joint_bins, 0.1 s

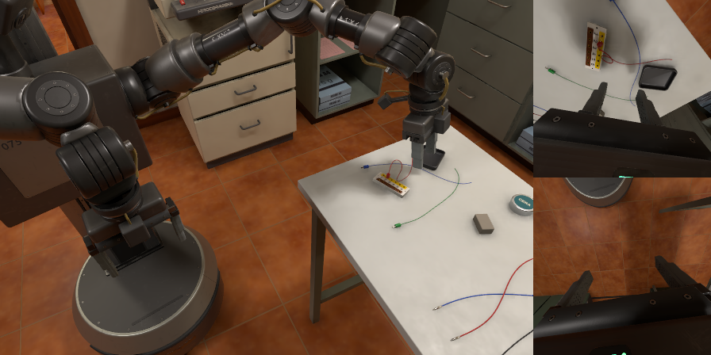R joints 138 -15 -119 78 -56 54 -172, 481 77 149, 0 0 -100, 0 100 0, 110. L joints -43 132 12 59 -56 40 114, 545 688 73, 20 6 -98, -27 96 1, 51. Torso joints 512. Camera 899 96 672, -61 32 -72, 53 84 -7

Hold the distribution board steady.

128 128 128 128 128 128 128 255 128 131 130 136 125 127 130 109 128
